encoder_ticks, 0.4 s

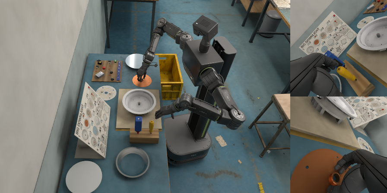R joints 85 80 -121 128 39 -30 38, 389 -250 4, 0 0 -100, 82 57 0, 34, tips 13 16 104, 20 63 105, 5 63 105, -9 34 56, -18 33 50. L joints 134 94 -119 126 91 -67 9, 419 332 238, 0 0 -100, -91 42 0, 81, tips 13 10 103, 18 -89 104, 3 -90 105, -11 -90 102, -24 -88 86. Torso joints 701. Base. Camera 847 1167 1410, -22 -64 -74, -96 28 5
3010,2953,667,3504,2496,1711,2484,34,13,16,104,20,63,105,5,63,105,-9,34,56,-18,33,50,3576,3114,692,3483,3084,1286,2155,81,13,10,103,18,-89,104,3,-90,105,-11,-90,102,-24,-88,86,701,0,0,2048

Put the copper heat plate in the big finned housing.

2999,2954,678,3504,2498,1709,2481,24,13,21,104,20,57,105,5,56,105,-9,34,56,-17,33,51,3577,3114,692,3483,3084,1286,2155,81,13,10,103,18,-89,104,3,-90,105,-11,-90,102,-24,-88,86,701,0,0,2048
